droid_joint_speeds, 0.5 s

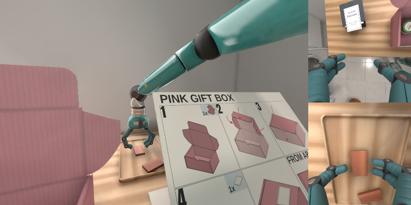R joints 102 60 -116 76 -68 56 -39, 555 -324 25, 3 -1 -100, -39 -92 0, 51, tips 0 -35 132, 12 33 133, -12 34 133. L joints 100 94 -77 127 -88 80 -65, 422 311 220, 27 6 -96, -49 -85 -20, 68, tips 0 43 145, 12 -42 147, -12 -43 147. Torso joints 470. Base. Head -43 5. Camera 175 -63 265, 73 -68 -10, -68 -73 0

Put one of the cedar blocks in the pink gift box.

[-0.09, -0.05, 0.01, -0.07, 0.00, -0.05, -0.03, 0.59, 0.000, 0.000, 0.000, 0.000, 0.000, 0.000, 0.000, 0.000, 0.000, 0.00, -0.01, 0.00, -0.01, 0.00, 0.00, 0.00, 0.46, 0.000, 0.000, 0.000, 0.000, 0.000, 0.000, 0.000, 0.000, 0.000, 0.000, 0.000, 0.000, 0.000, 0.00, 0.00]
